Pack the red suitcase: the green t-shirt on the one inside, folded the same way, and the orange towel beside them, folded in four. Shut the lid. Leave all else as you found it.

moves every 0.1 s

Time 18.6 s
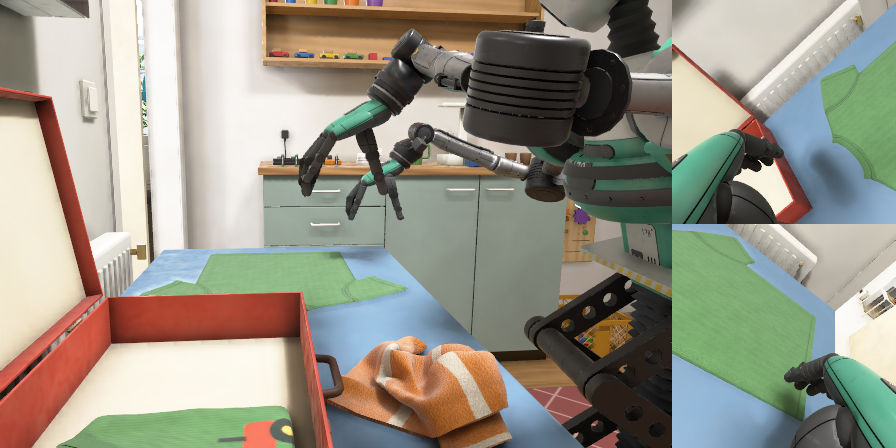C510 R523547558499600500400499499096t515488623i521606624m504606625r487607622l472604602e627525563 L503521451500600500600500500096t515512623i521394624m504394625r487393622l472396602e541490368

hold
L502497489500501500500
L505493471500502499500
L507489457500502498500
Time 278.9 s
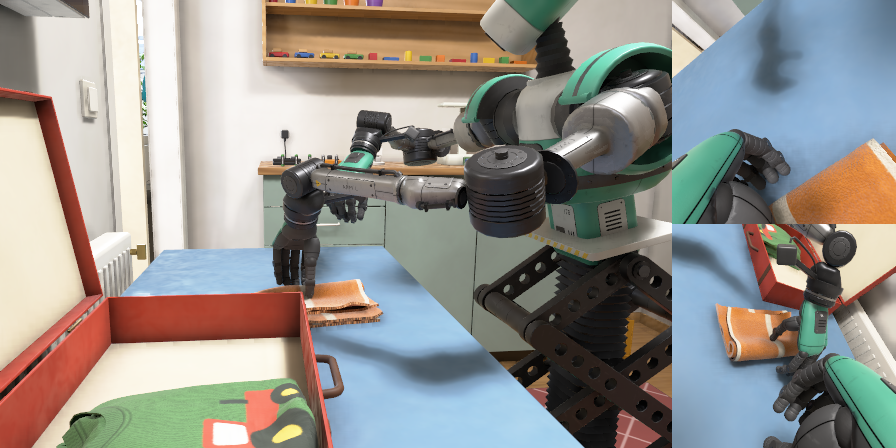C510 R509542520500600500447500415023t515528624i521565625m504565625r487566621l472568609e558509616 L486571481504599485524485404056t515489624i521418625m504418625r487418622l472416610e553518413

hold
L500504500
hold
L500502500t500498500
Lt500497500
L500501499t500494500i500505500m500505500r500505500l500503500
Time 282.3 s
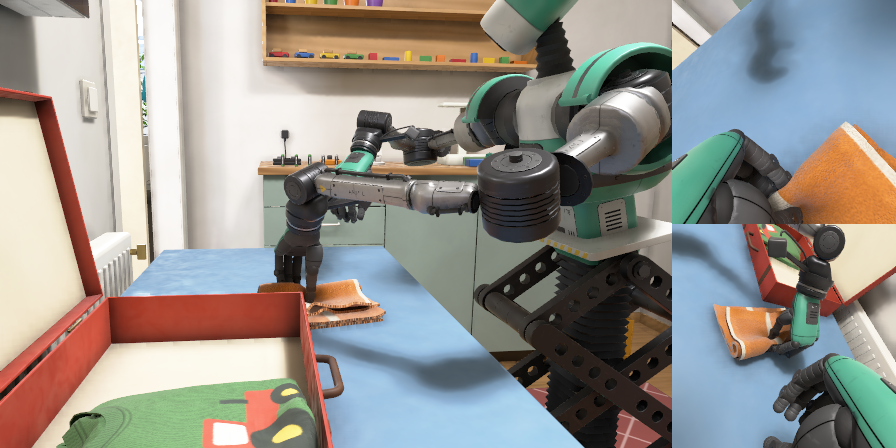C510 R509542520500600500447499415023t515528624i521565625m504565625r487566621l472568609e558509616 L488572475504599485524484404006t515467624i521445626m501447626r487452622l472451609e556519409

hold
Lt505459479i498526488m504517492
hold
Lt504458479m499517491
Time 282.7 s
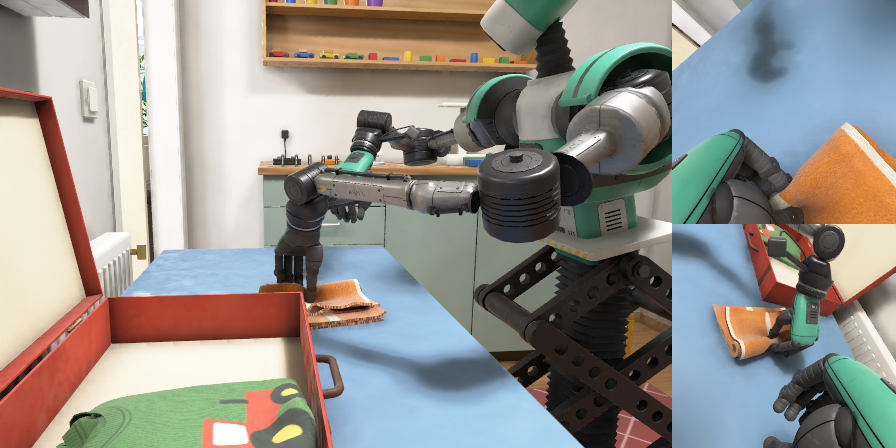C510 R509542520500600500447499415023t515528624i521565625m504565625r487566621l472568609e558509616 L488572475504599485524484404006t516468624i521447626m503448627r487452622l472451609e556519409

Li497526488
Lm502517491
L501499498501500500500
L501495497t505456478
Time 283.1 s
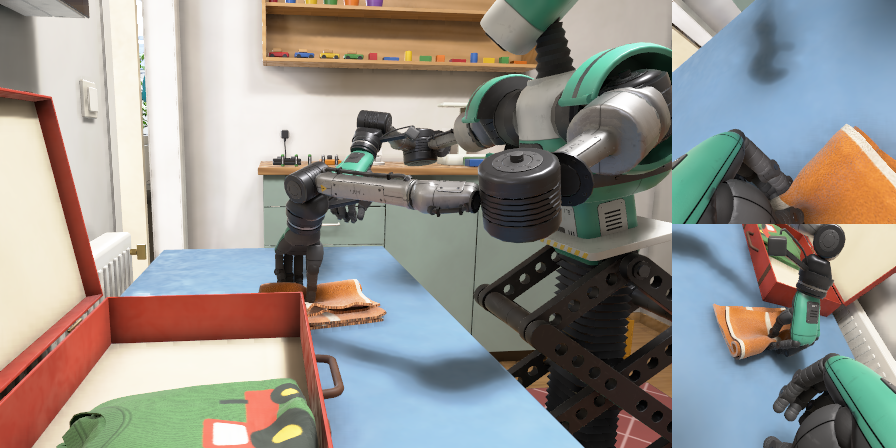C510 R509542520500600500447499415023t515528624i521565625m504565625r487566621l472568609e558509616 L488571475503599485524485404006t516469625i522448626m503448627r487452622l472451609e556519409

L501490496502500500500
L501487496503500501500i497526487
L501484495504500501500
L502483494504500501500
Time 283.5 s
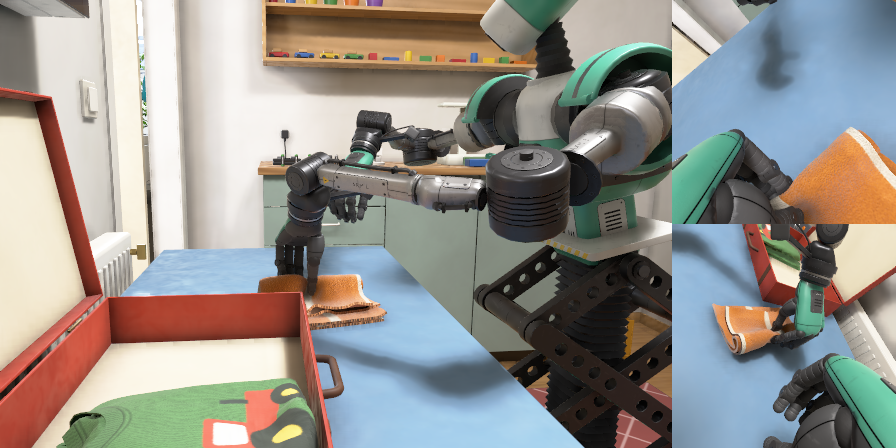C510 R509542520500600500447500415023t515528624i521565625m504565625r487566621l472568609e558509616 L488566473503599489524489404005t516468625i521448626m503448627r487452622l472451609e557518406

L502482493503500501500
L502483493503500501500
L502484492
L502486492502500500500
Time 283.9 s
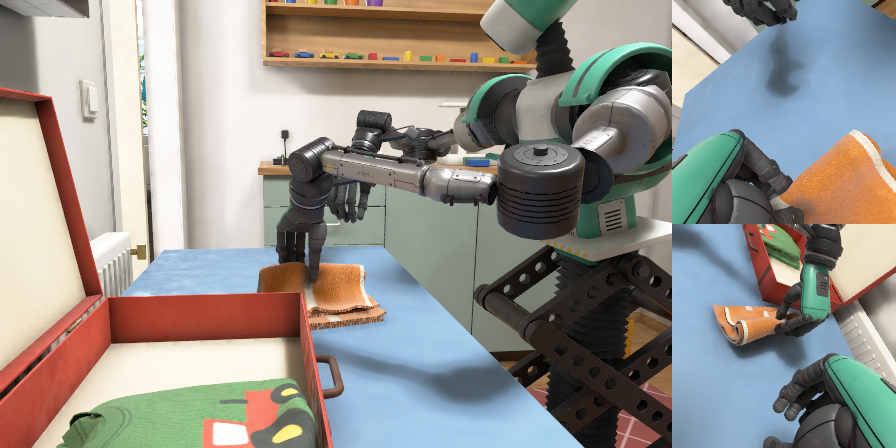C510 R509542520500600500447500415023t515528624i521565625m504565625r487566621l472568609e558509616 L489560470501600493524493403005t516468625i521448626m502448627r487452621l472451609e559516403

L502488492502500500500
L502491493502501500500
L501495496
hold
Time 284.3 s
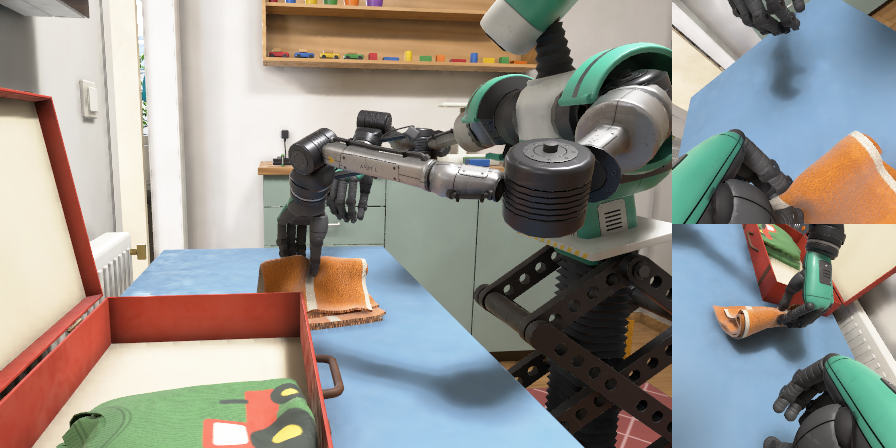C510 R509542520500600500447500415023t515528624i521565625m504565625r487566621l472568609e558509616 L490557468501600495523495403005t516468625i521448626m502448628r487452621l472451609e561515401

L500499500
hold
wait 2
L500496497
L501492494501500500500e502494495
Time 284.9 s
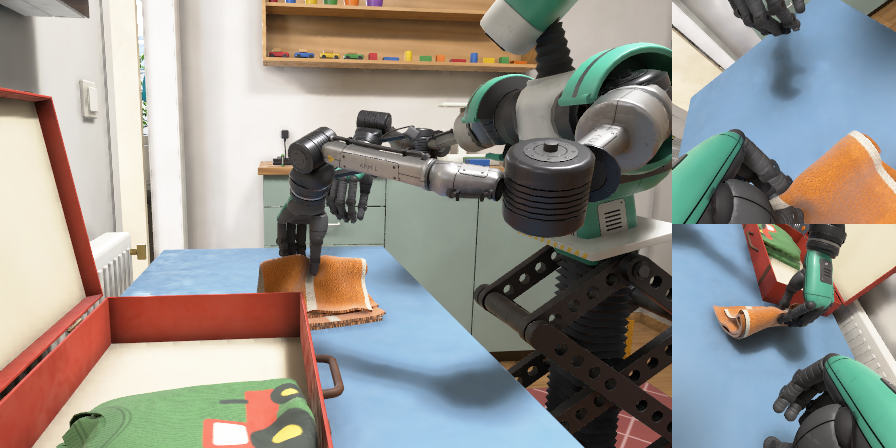C510 R509542520500600500447500415023t515528624i521565625m504565625r487566621l472568609e558509616 L489556467501600495523495403005t516468625i521448626m502448628r487452621l472451609e561515401

L501488491
L501486491502501501500
L501484490
L501483490502501500500
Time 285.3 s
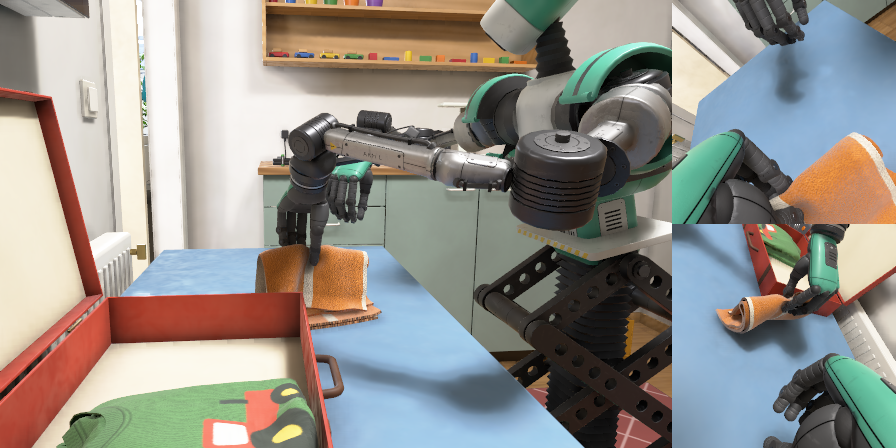C510 R509542520500600500447500415023t515528624i521565625m504565625r487566621l472568609e558509616 L490550464500600497522497403005t516468625i521448626m502448628r487452621l472451609e562513398

L501482490502501500500
L500480491502501500500
L501479494502502500500
L500479497
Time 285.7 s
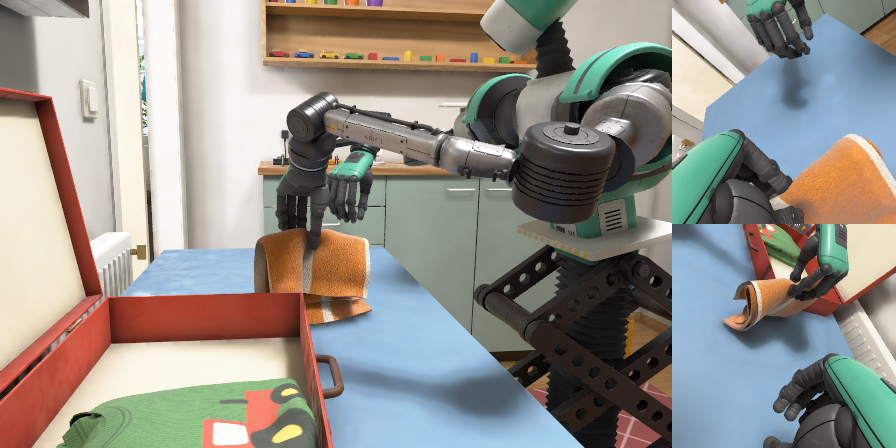C510 R509542520500600500447500415023t515528624i521565625m504565625r487566621l472568609e558509616 L490544461500600499521499402005t516468625i521448626m502448628r487452621l472451609e563510396

L499478499501502500500
L498477500
L497477501500502500500
L496476501500502500500
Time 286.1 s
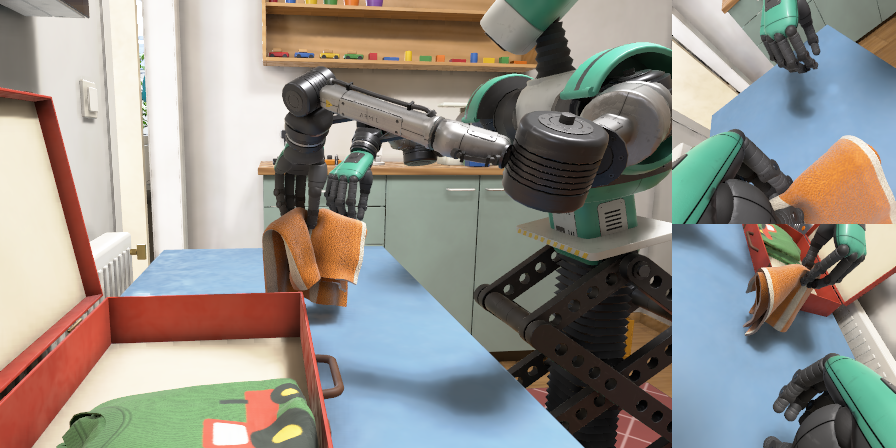C510 R509542520500600500447500415023t515528624i521565625m504565625r487566621l472568609e558509616 L489534461500600500518500402005t516468625i521448626m502448628r487452621l472451609e561508397

L495477502500502500500
L494478502500502500500
L493480503e491488507
L493481503500501500500e491487507
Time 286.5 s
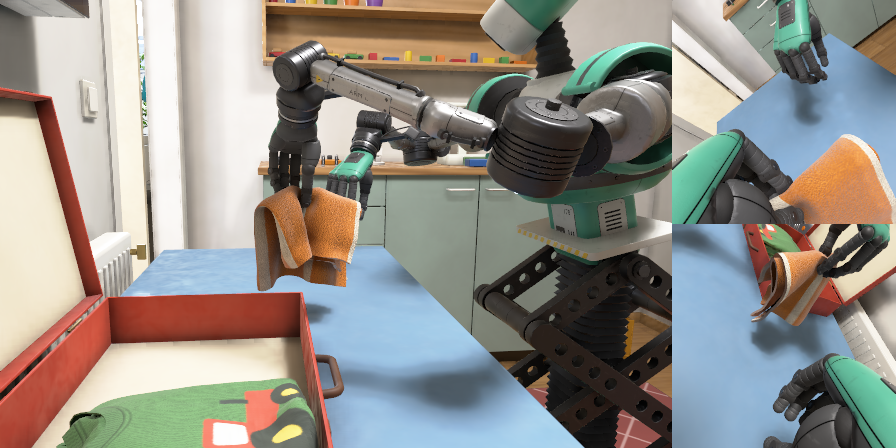C510 R509542520500600500447500415023t515528624i521565625m504565625r487566621l472568609e558509616 L487526461500600500516500401005t516468625i521448626m502448628r487453621l472451609e557504400

L494482504500501500500
L494484504500501500500
L494485504500501500500
L495488503500501500500
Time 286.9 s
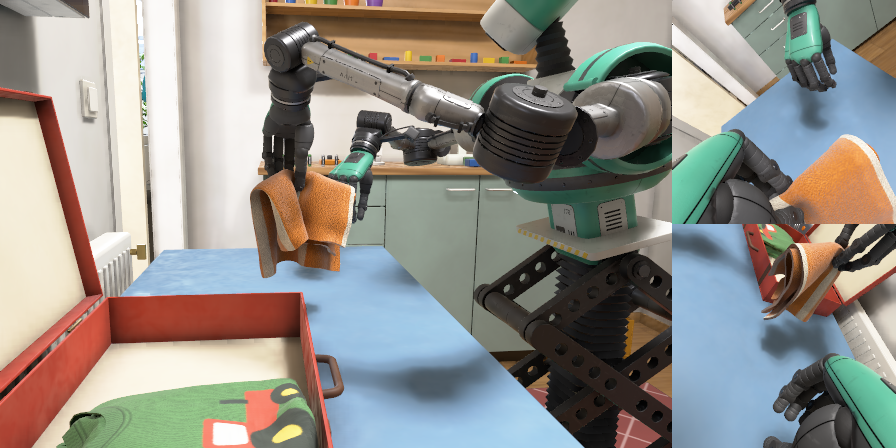C510 R509542520500600500447500415023t515528624i521565625m504565625r487566621l472568609e558509616 L484519463500600500514500401005t516468625i521448626m502448628r487453621l472451609e554500403

L497492502
hold
hold
hold
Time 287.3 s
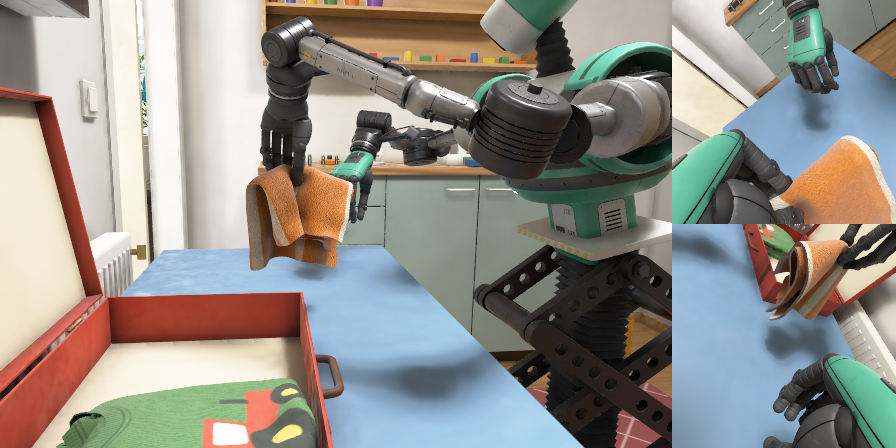C510 R509542520500600500447500415023t515528624i521565625m504565625r487566621l472568609e558509616 L483518463500600500514500401005t516468625i521448626m502448628r487453621l472451609e553499404

hold
hold
hold
hold
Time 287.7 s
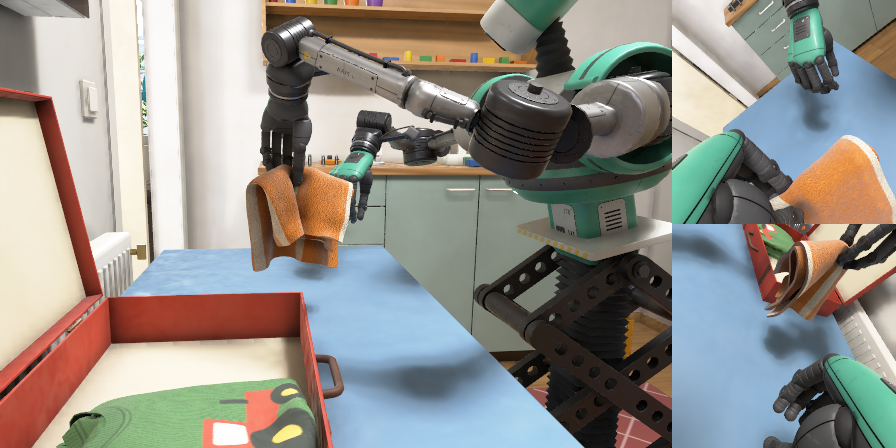C510 R509542520500600500447500415023t515528624i521565625m504565625r487566621l472568609e558509616 L483518463500600500514500401005t516468625i521448626m502448628r487453621l472451609e553499404

hold
hold
hold
hold
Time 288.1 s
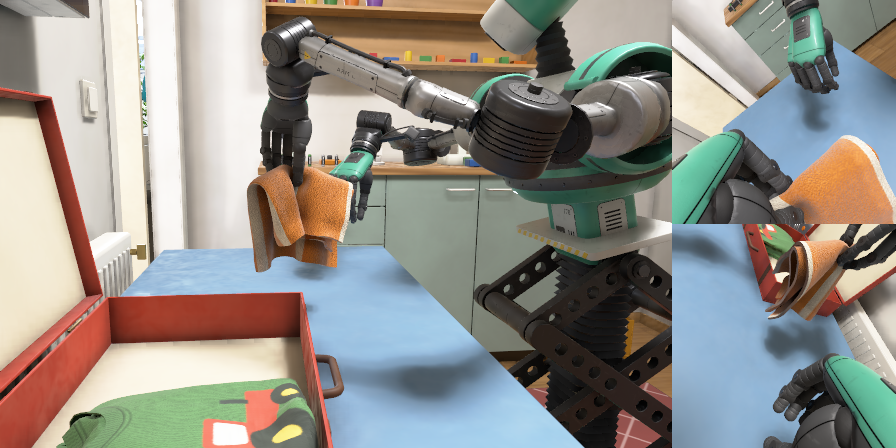C510 R509542520500600500447500415023t515528624i521565625m504565625r487566621l472568609e558509616 L483518463500600500514500401005t516468625i521448626m502448628r487453621l472451609e553499404

hold
hold
hold
hold
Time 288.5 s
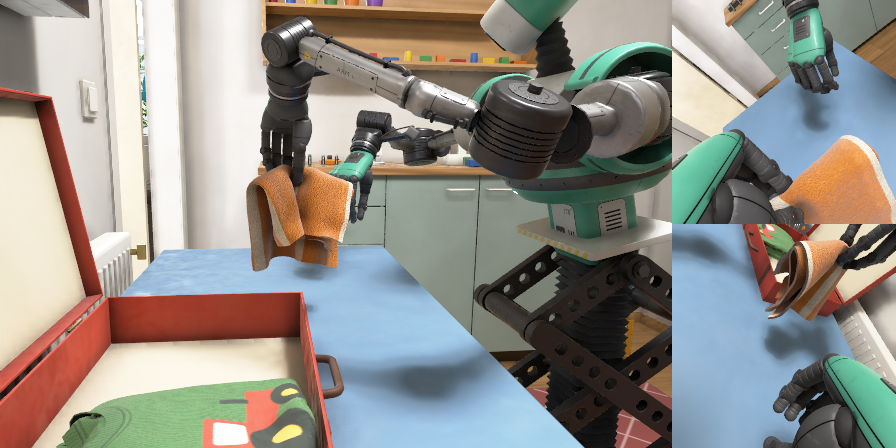C510 R509542520500600500447500415023t515528624i521565625m504565625r487566621l472568609e558509616 L483518463500600500514500401005t516468625i521448626m502448628r487453621l472451609e553499404

hold
hold
hold
hold
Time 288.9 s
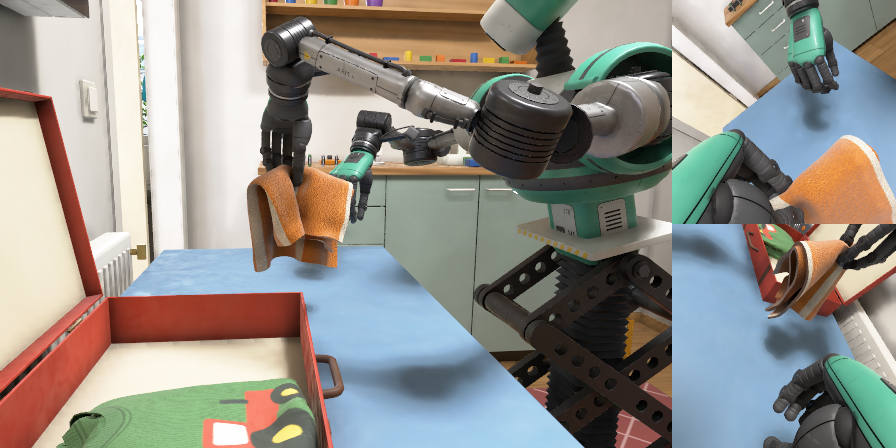C510 R509542520500600500447500415023t515528624i521565625m504565625r487566621l472568609e558509616 L483518463500600500514500401005t516468625i521448626m502448628r487453621l472451609e553499404

hold
hold
hold
hold
hold
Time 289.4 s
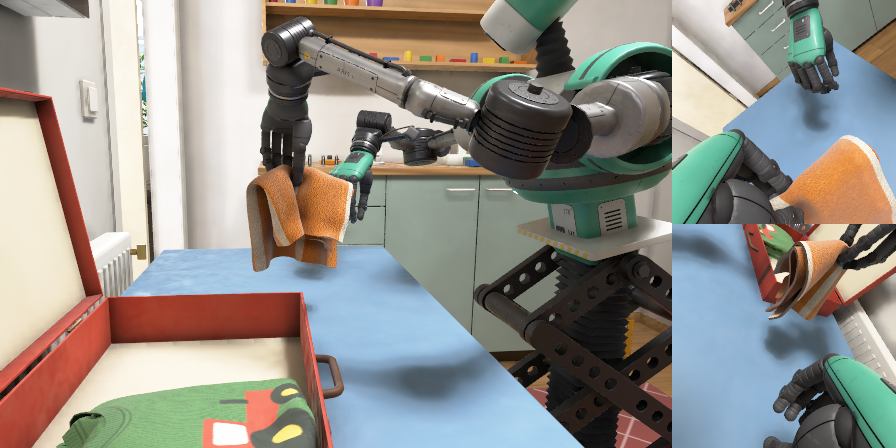C510 R509542520500600500447500415023t515528624i521565625m504565625r487566621l472568609e558509616 L483518463500600500514500401005t516468625i521448626m502448628r487453621l472451609e553499404

hold
B500502500
B502509500
B504522500
B507536500
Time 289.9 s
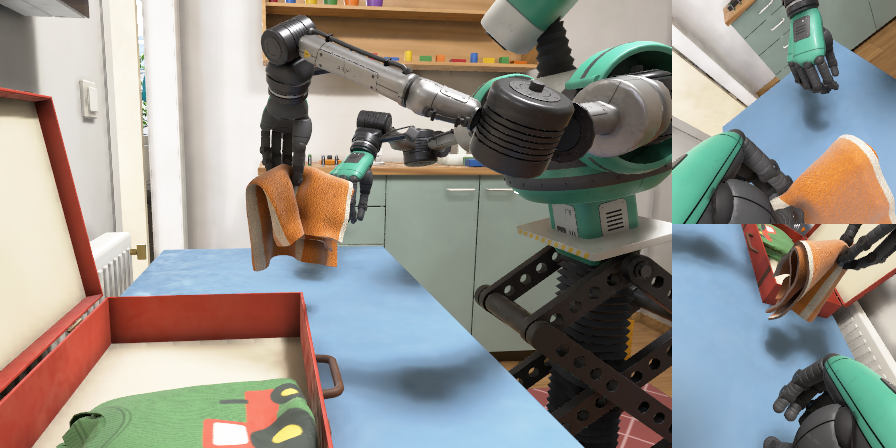C510 R509542518500600499447499415023t515528624i521565625m504565625r487566621l472568609e557509613 L483518461500600499514499401005t516468625i521448626m502448628r487453621l472451609e552499401

B510549501
B512558501
B513564501
B512565500
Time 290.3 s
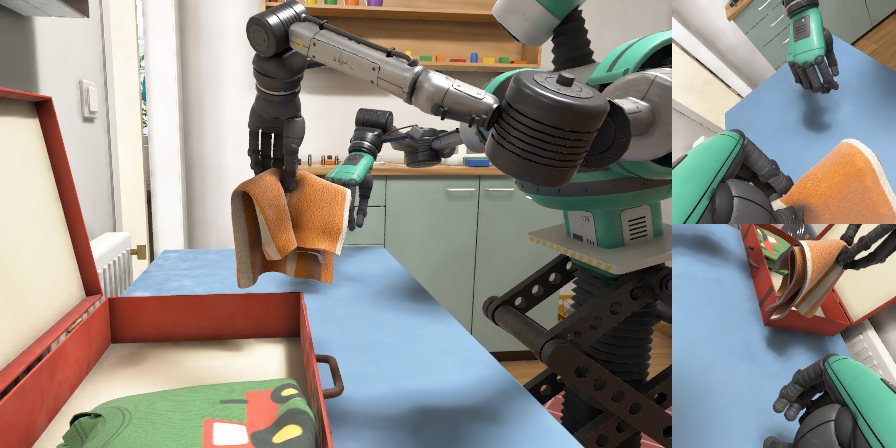C510 R508542494500600500447500415023t515528624i521565625m504565625r487566621l472568609e556509590 L482518437500600500514500401005t516468625i521448626m502448628r487453621l472451609e551499379

B512563500
L501499501 B511557500
B510549501
B507537501
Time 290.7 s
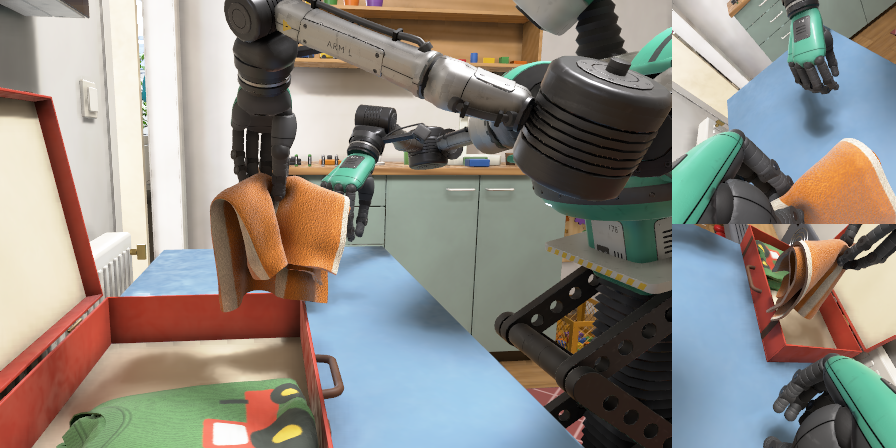C510 R507542472500600500447500415023t515528624i521565625m504565625r487566621l472568609e554509567 L481518415500600500514500401005t516468625i521448626m502448628r487453621l472451609e550499355

B505523500
R501499503500500500500
hold
hold
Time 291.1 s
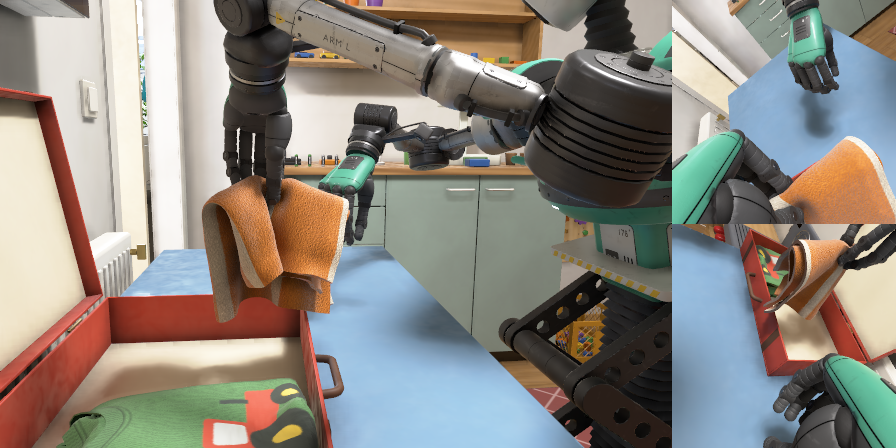C510 R506541464500600500447500415023t515528624i521565625m504565625r487566621l472568609e554509560 L480518408500600500514500401005t516468625i521448626m502448628r487453621l472451609e550499349

hold
hold
hold
hold
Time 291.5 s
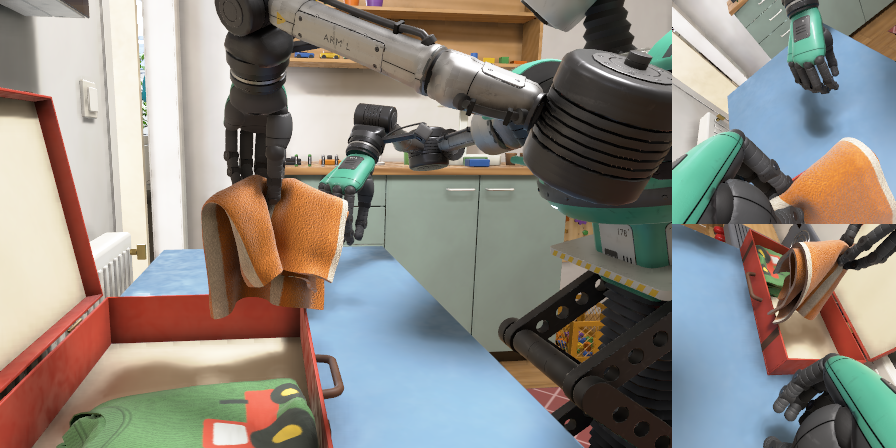C510 R506542464500600500447500415023t515528624i521565625m504565625r487566621l472568609e554509561 L480518408500600500514500401005t516468625i521448626m502448628r487453621l472451609e550499349

hold
hold
hold
hold
